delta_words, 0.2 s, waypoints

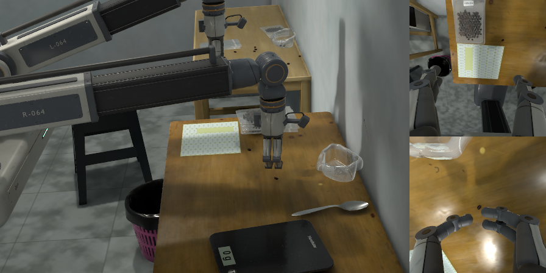R 123 723 1319, 3 100 1, -24 2 -97, 13, tips 0 -16 130, 12 14 131, -12 14 130. L -5 561 1578, 0 100 0, 0 0 -100, 126, tips 0 75 145, 12 -74 147, -12 -74 147. Camera 766, -3 44 90, 100 7 0

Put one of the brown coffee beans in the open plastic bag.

R down 1 near 2 cw 9 open 8t500497500i500505500m500504500 L right 0 tipaway 0
